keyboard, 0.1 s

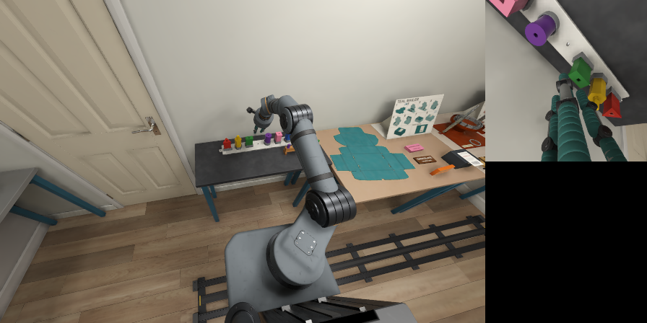R 98 691 795, -8 89 45, 18 45 -87, 31. Base. Head -9 52. Camera 883, 0 79 61, 100 0 0

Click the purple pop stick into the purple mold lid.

> d23 s4
